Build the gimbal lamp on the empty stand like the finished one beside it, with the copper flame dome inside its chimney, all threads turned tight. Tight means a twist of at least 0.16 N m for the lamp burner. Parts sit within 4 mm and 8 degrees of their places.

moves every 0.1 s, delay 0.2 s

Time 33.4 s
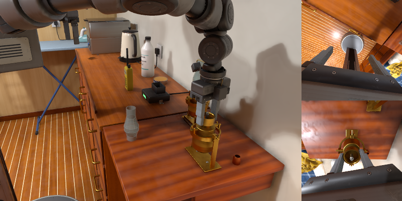C526 R539590402500600500583500556047e497498364 L411553508500600500556500417110e398462564

R500502500500555500500
R500502500500559500500
R500502500500560500500
R500502500501560500500
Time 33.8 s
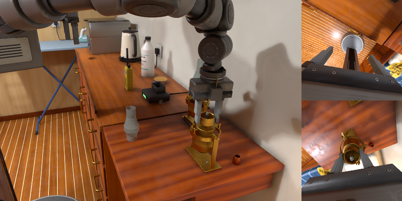C526 R539590402500600500599500485047e497500364 L411553508500600500556500417110e398462564

R500502500500559500500
R500502500500560500500e500503499
R500502500500560500500
R500502500500560500500
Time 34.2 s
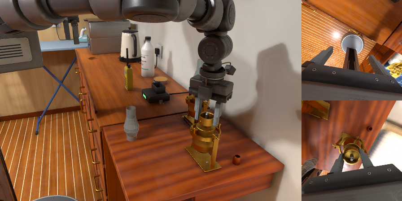C526 R539590402500600500566500425047e497502363 L411553508500600500556500417110e398462564

R500502500500560500500e500501500
R500502500501560500500
R500502500500560500500
R501502500500560500500e501504501
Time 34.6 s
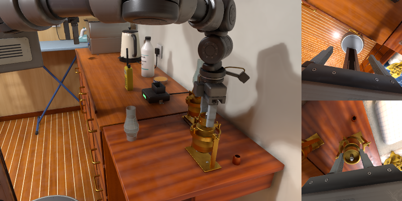C526 R539590402500600500492500400047e497503363 L411553508500600500556500417110e398462564

R501502500500559500500e501496503
R501502500500560500500
R500502500500560500500
R501502500500560500500e500503499
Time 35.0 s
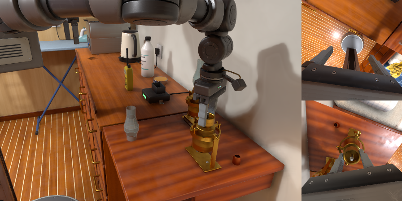C526 R539590402500600500417500445047e497503363 L411553508500600500556500417110e398462564

R501502500500560500500e500499500
R501502500500560500500
R501502500500560500500e500501500
R501502500500560500500e499499498
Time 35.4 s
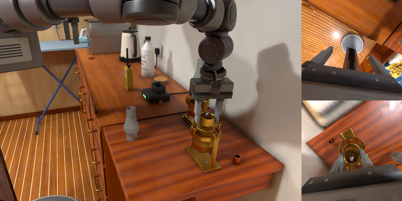C526 R539590402500600500401500511047e497503363 L411553508500600500556500417110e398462564

R501502500500560499500e500497501
R501502500500560499500
R501502500500559500500
R501502499500553500500e500500500
